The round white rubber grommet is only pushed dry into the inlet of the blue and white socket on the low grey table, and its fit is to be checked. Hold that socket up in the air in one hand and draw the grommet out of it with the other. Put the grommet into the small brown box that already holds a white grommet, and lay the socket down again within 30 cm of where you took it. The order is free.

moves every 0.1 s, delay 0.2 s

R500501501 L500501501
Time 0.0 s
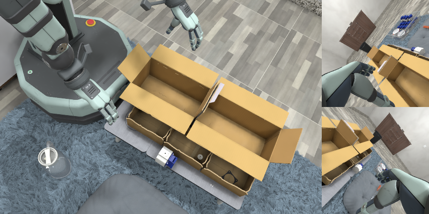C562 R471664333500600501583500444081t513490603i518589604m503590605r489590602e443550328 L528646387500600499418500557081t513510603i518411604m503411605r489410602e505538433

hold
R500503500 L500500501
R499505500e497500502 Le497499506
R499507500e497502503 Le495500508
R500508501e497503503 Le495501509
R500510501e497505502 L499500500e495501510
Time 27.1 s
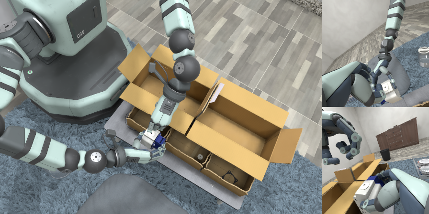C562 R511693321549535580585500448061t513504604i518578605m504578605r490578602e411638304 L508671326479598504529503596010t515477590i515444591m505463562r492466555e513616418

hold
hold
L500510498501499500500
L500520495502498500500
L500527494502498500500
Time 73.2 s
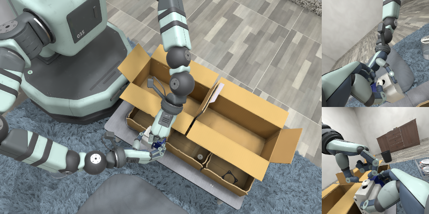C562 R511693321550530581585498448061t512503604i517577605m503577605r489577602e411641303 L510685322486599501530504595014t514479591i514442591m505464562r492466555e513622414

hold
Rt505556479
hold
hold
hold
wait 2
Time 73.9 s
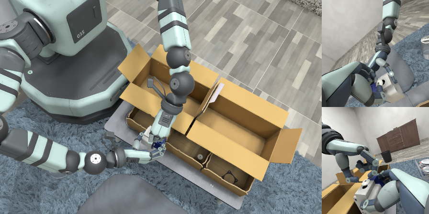C562 R511693321550530581585498448061t513503604i517577605m503577605r490577602e411641303 L510685322486599501530504595014t514479591i514442591m505464562r492466555e513622414

hold
hold
hold
hold
hold
hold
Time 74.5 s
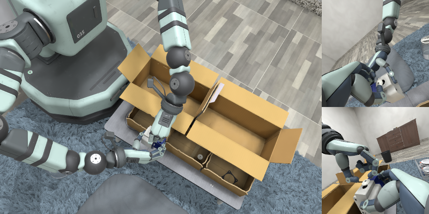C562 R511693321550530581585498448061t513503604i517577605m503577605r490577602e411641303 L510685322486599501530504595014t514479591i514442591m505464562r492466555e513622414

hold
hold
hold
hold
L500502501
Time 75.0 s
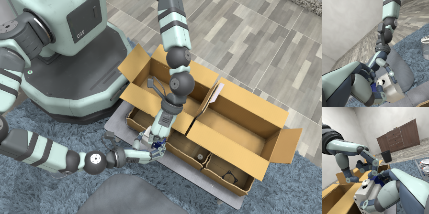C562 R511693321550530581585498448061t513503604i517577605m503577605r490577602e411641303 L510685322486599501530504595014t514479591i514442591m505464562r492466555e513622414

L501503502
L501505502
L501506502
L500506501
L500505501
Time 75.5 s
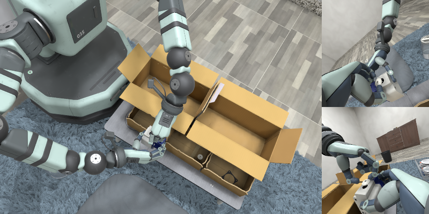C562 R511693321550530581585498448061t513503604i517577605m503577605r490577602e411641303 L511687323486599501530504595014t514479591i514442591m505464562r492466555e514623414

hold
hold
Lt500498500i500502500
Lt500495500i500505500
hold
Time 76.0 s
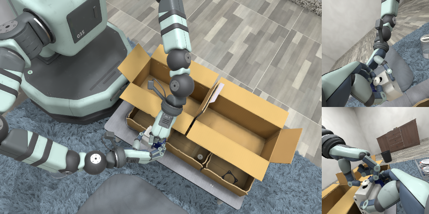C562 R511693321550530581585498448061t513503604i517577605m503577605r490577602e411641303 L511688323486599501530504595014t514479591i514442591m505464562r492466555e514624413

Rt504556479 Li500505500
Li501505500
Li500503500
Lt500501499i500501499
Lt500499498i500502498m500500498r500500498
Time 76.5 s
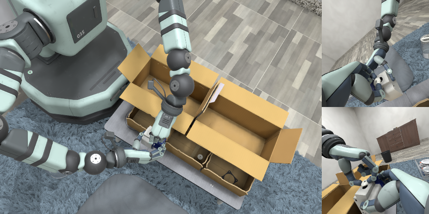C562 R511693321550530581585498448061t512503604i517577605m503577605r489578602e411641303 L511688323486599501530504595006t514475591i515448592m505464562r492466555e514624413

Lm500500497
Rr500491500 Lt501496499i501504499r500500497
Rt506556479 Lm500500497
Lm500500497r500500498
Lt501496499r500500498
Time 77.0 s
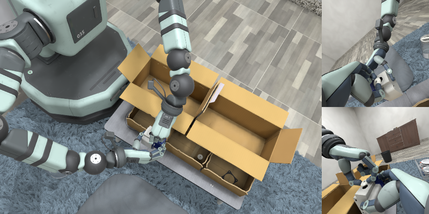C562 R511693321550530581585498448061t512503604i517577605m503577605r489578602e411641303 L511688323486599501530504595006t514475590i515449591m505464559r492466552e514624413

Lm500500498r500500498
hold
hold
Li500504498m500499499r500499499
L499500501
L499497501
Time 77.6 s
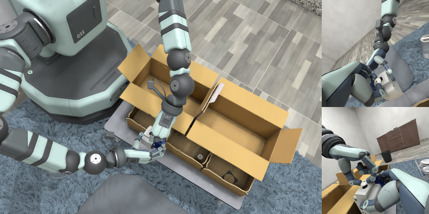C562 R511693321550530581585498448061t513503604i517577605m503577605r489577602e411641303 L511688323486599501530504595006t515475590i515449591m505463555r492466550e514624413

Rt505556479m500482498 L500494500
L500492500
L500492501
Rr501491500 L500492501
L500493501
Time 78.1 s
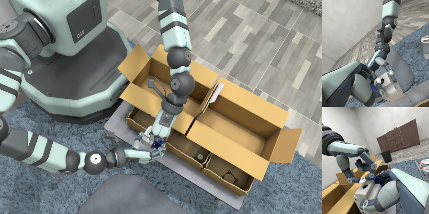C562 R511693321550530581585498448061t513503604i517577605m503577605r489577602e411641303 L511684323486599501530504595006t515475590i515449591m505463555r492465549e513622414

Rt504556479
hold
Rm501481497
hold
hold
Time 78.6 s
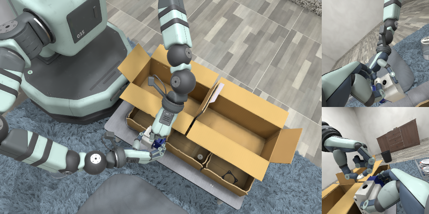C562 R511693321550530581585498448061t512503604i517577605m503577605r489577602e411641303 L511683322486599501530504595006t515475590i515449591m505463555r492465549e513621414

hold
hold
hold
hold
hold
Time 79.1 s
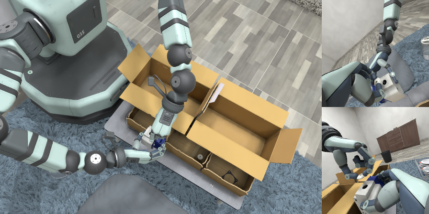C562 R511693321550530581585498448061t512503604i517577605m503577605r489577602e411641303 L511683322486599501530504595006t515475590i515449591m505463555r492465549e513621414

hold
hold
hold
Rr500491500
hold
hold
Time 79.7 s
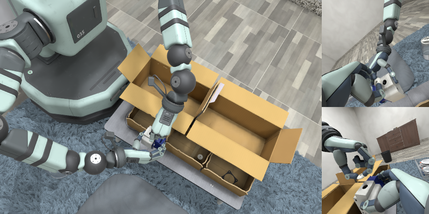C562 R511693321550530581585498448061t512503604i517577605m503577605r489578602e411641303 L511683322486599501530504595006t515475590i515449591m505463555r492465549e513621414

hold
Rt506556479
hold
hold
hold
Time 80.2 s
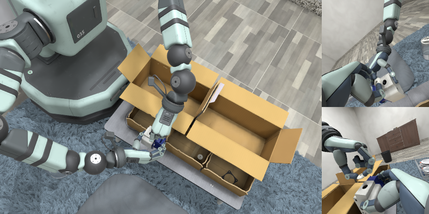C562 R511693321550530581585498448061t513503604i517577605m503577605r489577602e411641303 L511683322486599501530504595006t515475590i515449591m505463555r492465549e513621414

hold
Rt504556479
hold
hold
hold
hold
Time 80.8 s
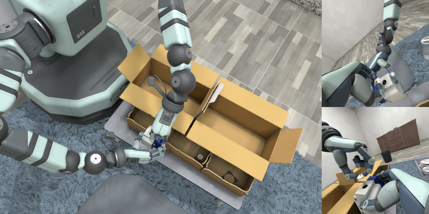C562 R511693321550530581585498448061t513503604i517577605m503577605r489577602e411641303 L511683322486599501530504595006t515475590i515449591m505463555r492465549e513621414

hold
hold
Rr501491500
hold
hold
hold
hold
hold
hold
hold
Rt504556479
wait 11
Rt503556479
hold
hold
Le503504500
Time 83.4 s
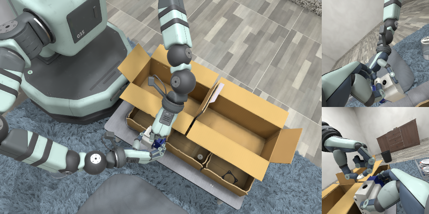C562 R511693321550530581585498448061t512504604i517577605m503578605r489578602e411641303 L511683322486599501530504595006t515475590i515449591m505463555r492465549e513621414

Le505507500
L500500501e505509500
Rt505555479 Le504510498
Le503510497
R499500498 L500500501500499500500e502508498
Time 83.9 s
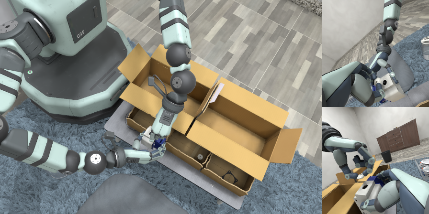C562 R511693321550530581585498448061t512504604i517577605m503578605r489578602e411641303 L511683322486599500530504595006t515475590i515449591m505463555r492465549e516625414

R495502491 L503498502499496498500e503501502
R491503482 L507495503499492497500
R489504475r500491500 L509495503498488495500
R488505471500500501500 L510498502498485494500
R488506469499500502500 L510500502498485494500
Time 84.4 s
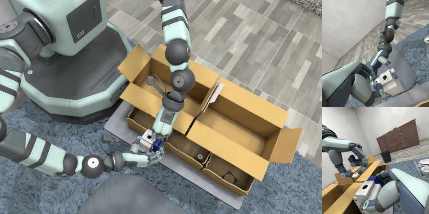C562 R508694315550530581585498448061t511503604i517577605m503577605r489578602e409643303 L514681323490599498519504598006t515475590i515449591m505463555r492465549e518626417

R490507469 L510502502498485495500
R492507469498500502500 L509503501497485495500
R493507470498500503500t506556479 L509503500497485494500
R495505475 L510502501498485494500
R496505483499500501500 L509503501498485494500
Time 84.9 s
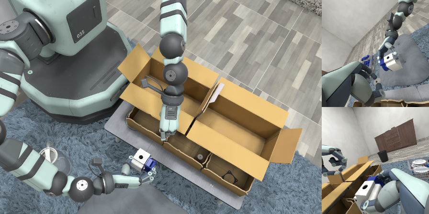C562 R503697299549533581585499448061t511503604i517577605m503577605r489578602e409647303 L519682323500600493494507600006t515475590i515449591m505463555r492465549e519623419

R498503491 L509503500498484494500
L509503500498485494500e493500493
L510504500497485494500
L510507499497485494500
L511511498498485494500
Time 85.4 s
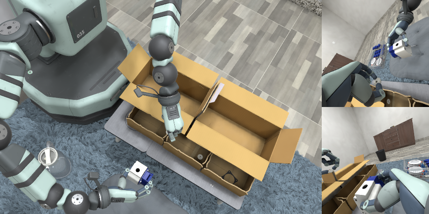C562 R502699293549535580586500448061t512503604i517577605m503577605r489578602e410649303 L525683323514598490465514593006t515475590i515449591m505463555r492465549e516622416

L512515497498485495500
L512518496498484495500
L512519495498485494500
L512521495498485494500
L511522495499486494500
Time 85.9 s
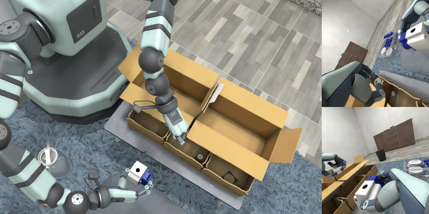C562 R502699293549535580585500448061t512503604i517577605m503577605r489578602e410649303 L531690321525597492444521580006t515475590i515449591m505463555r492465549e509628407

L507524495500488494500e478530478
L502525495501491494500e485539484
L500525497503493495500e493547490
L502522501504494496500e497541496
L503514503503496497500e498523499
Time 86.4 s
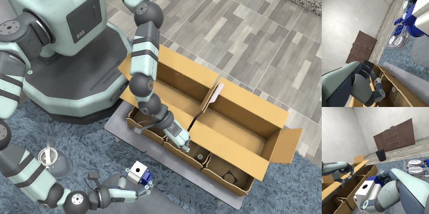C562 R502699293549535580585500448061t512503604i517577605m503577605r489578602e410649303 L535702318536593499431528567006t515475590i515449591m505463555r492465549e501647399

hold
hold
hold
hold
hold
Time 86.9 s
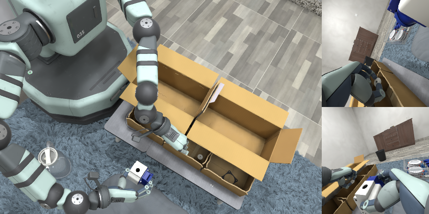C562 R502699293549535580585500448061t512503604i517577605m503577605r489578602e410649303 L536707318539592504429527564006t515475590i515449591m505463555r492465549e501653398

hold
hold
hold
hold
hold
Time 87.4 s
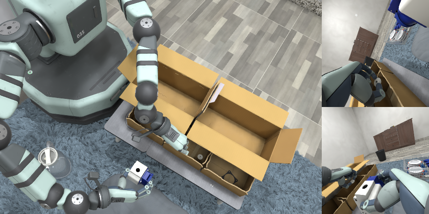C562 R502699293549535580585500448061t512503604i517577605m503577605r489578602e410649303 L536707318539592504429528564006t515475590i515449591m505463555r492465549e501653398

hold
Rr501491500
hold
hold
hold
hold
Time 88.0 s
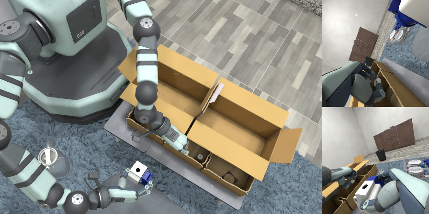C562 R502699293549535580585500448061t513503604i517577605m503577605r489578602e410649303 L536707318539592504429528564006t515475590i515449591m505463555r492465549e501653398

hold
hold
hold
hold
Rr500491500
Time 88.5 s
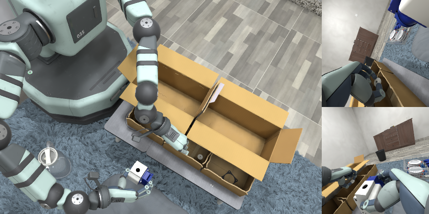C562 R502699293549535580585500448061t513503604i517577605m503577605r489578602e410649303 L536707318539592504429528564006t515475590i515449591m505463555r492465549e501653398

hold
Lt500495498i501504499
hold
hold
hold
hold
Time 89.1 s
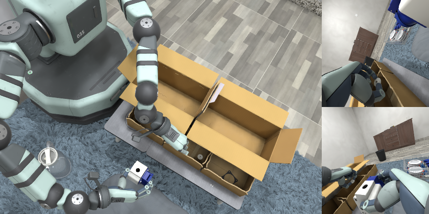C562 R502699293549535580585500448061t513503604i517577605m503577605r489577602e410649303 L536707318539592504429528564006t514475590i515449592m505463555r492465549e501653398

hold
hold
hold
hold
hold
hold
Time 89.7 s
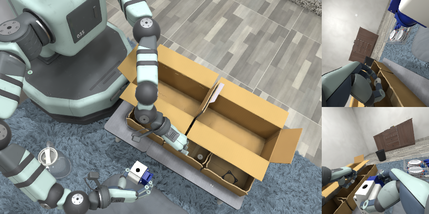C562 R502699293549535580585500448061t512503604i517577605m503577605r489577602e410649303 L536707318539592504429528564006t514475590i515449592m505463555r492465549e501653398

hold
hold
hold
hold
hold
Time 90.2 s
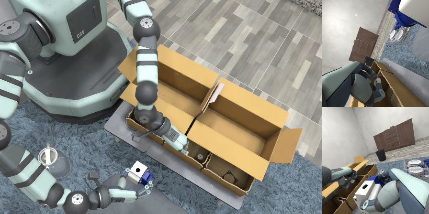C562 R502699293549535580585500448061t512503604i517577605m503577605r489577602e410649303 L536707318539592504429528564006t514475590i515449592m505463555r492465549e501653398

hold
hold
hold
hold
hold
Lt500496499i500505498
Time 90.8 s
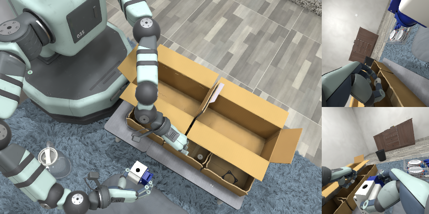C562 R502699293549535580585500448061t512503604i517577605m503577605r489578602e410649303 L536707318539592504429528564006t514475590i515449592m505463555r492465549e501653398

hold
hold
hold
hold
hold
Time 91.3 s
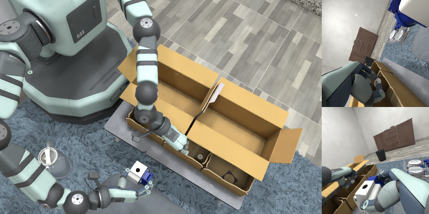C562 R502699293549535580585500448061t512503604i517577605m503577605r489577602e410649303 L536707318539592504429528564006t514475591i515450592m505463555r492465549e501653398

hold
hold
hold
hold
hold
hold
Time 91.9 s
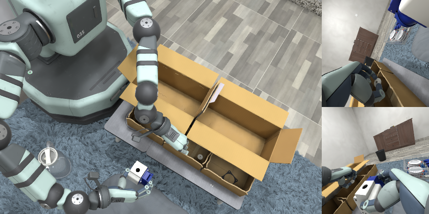C562 R502699293549535580585500448061t512503604i517577605m503577605r489578602e410649303 L536707318539592504429528564006t514475591i515450592m505463555r492465549e501653398

hold
hold
Rr501491500
hold
hold
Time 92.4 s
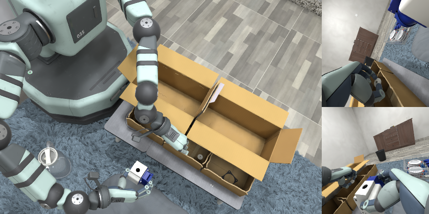C562 R502699293549535580585500448061t513503604i517577605m503577605r489578602e410649303 L536707318539592504429528564006t514475591i515450592m505463555r492465549e501653398

hold
hold
hold
hold
hold
hold
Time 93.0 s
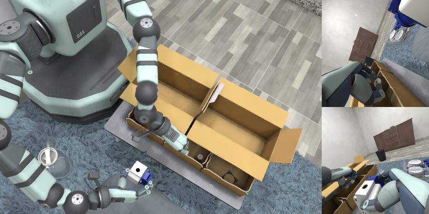C562 R502699293549534580585500448061t513503604i517577605m503577605r489577602e410649303 L536707318539592504429528564006t514475591i515450592m505463555r492465549e501653398

hold
hold
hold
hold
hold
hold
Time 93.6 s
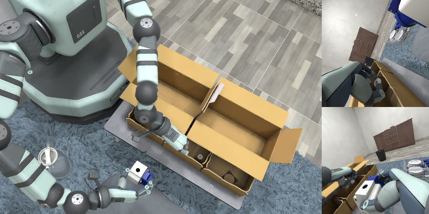C562 R502699293549535580585500448061t513503604i517577605m503577605r489577602e410649303 L536707318539592504429528564006t514475591i515450592m505463555r492465549e501653398

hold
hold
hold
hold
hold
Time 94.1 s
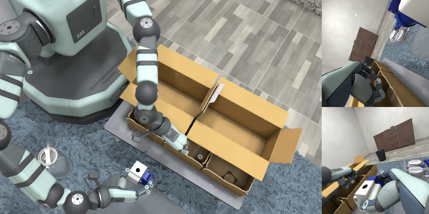C562 R502699293549535580585500448061t512503604i517577605m503577605r489578602e410649303 L536707318539592504429528564006t514475591i515450592m505463555r492465549e501653398

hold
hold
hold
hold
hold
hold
